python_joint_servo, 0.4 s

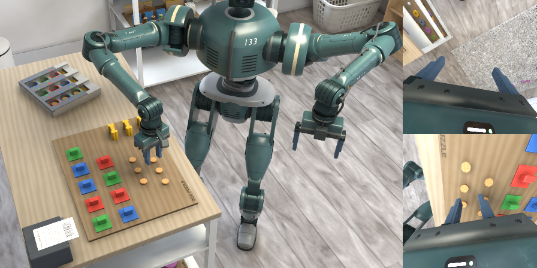R joints 102 40 -111 102 -83 76 -1, 460 -177 930, -1 0 -100, 86 -50 0, 38. L joints -33 129 36 100 121 -81 30, 441 327 1086, 0 0 -100, 0 100 0, 110. Torso joints 392. Base. Camera 1539 248 2092, -72 -18 -67, -26 97 2
right.servo_j([1.784, 0.701, -1.940, 1.775, -1.450, 1.320, -0.015])
right.gripper.move(0.038)
left.servo_j([-0.580, 2.250, 0.632, 1.746, 2.109, -1.422, 0.531])
left.gripper.move(0.110)
torso.move(0.392)
base.move(0.000, 0.000, 0.000)

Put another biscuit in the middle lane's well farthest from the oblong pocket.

right.servo_j([1.701, 0.511, -1.917, 1.571, -1.451, 1.292, -0.020])
left.servo_j([-0.580, 2.250, 0.633, 1.747, 2.109, -1.422, 0.532])
